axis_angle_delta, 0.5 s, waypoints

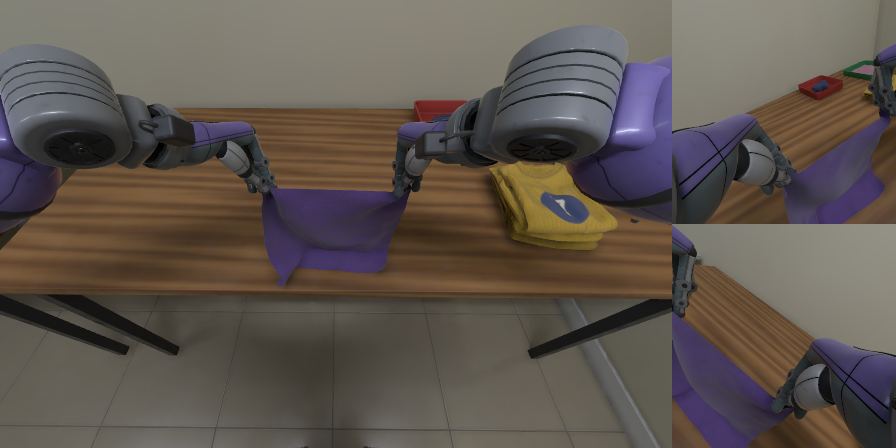R 460 -98 227, 4 12 -99, 98 20 6, 0, tips 8 55 121, 20 38 120, 1 58 130, -13 47 122. L 463 109 227, -1 -34 -94, -97 22 -6, 0, tips 13 -48 124, 22 -51 126, 3 -49 126, -13 -47 122. Base. Head 0 52. Camera 168 0 506, 62 0 -78, 0 -100 0

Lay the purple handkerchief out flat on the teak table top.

right position: 16.0 -0.1 -12.1; rotation: -0.30 0.95 0.01 11.6; gripper: 0.0; thumb: 1.4 3.5 -2.3; index: -0.2 -1.5 -1.0; middle: 0.4 -2.5 -1.3
left position: 16.0 0.0 -12.2; rotation: 0.52 0.85 0.00 12.9; thumb: 0.9 -4.3 -2.8; index: -0.4 2.9 -1.6; middle: 0.3 1.5 -0.9
base: 0.0 0.0 0.0
head: -0.1 0.0
